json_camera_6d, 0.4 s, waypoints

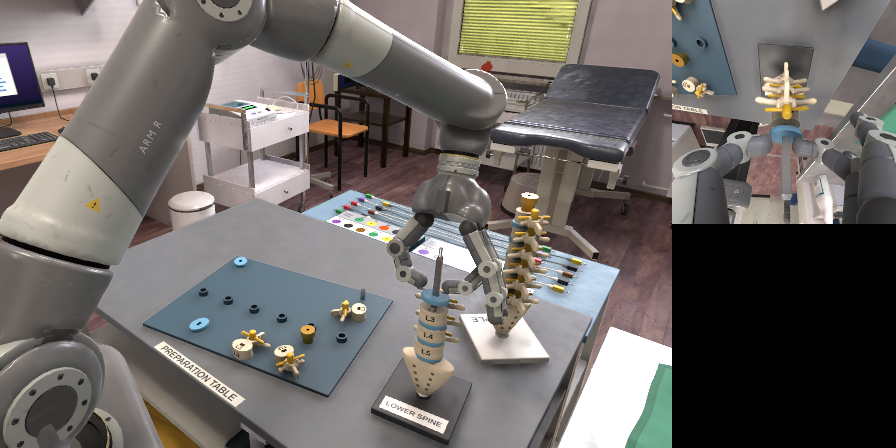R 150 101 721, -16 98 10, 88 19 -43, 22, tips 0 -26 157, 30 95 176, 0 19 156, -30 95 176. Base. Camera 1405, 1 -90 -43
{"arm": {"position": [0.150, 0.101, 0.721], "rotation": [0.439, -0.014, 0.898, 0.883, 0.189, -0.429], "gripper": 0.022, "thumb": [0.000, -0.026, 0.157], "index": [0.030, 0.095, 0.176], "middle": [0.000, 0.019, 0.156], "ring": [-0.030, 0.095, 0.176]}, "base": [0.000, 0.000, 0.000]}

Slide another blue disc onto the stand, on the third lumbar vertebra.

{"arm": {"position": [0.150, 0.119, 0.730], "rotation": [0.478, 0.053, 0.877, 0.852, 0.215, -0.477], "gripper": 0.030, "thumb": [0.000, -0.027, 0.158], "index": [0.030, 0.118, 0.162], "middle": [0.000, 0.028, 0.162], "ring": [-0.030, 0.119, 0.162]}, "base": [0.000, 0.000, 0.000]}
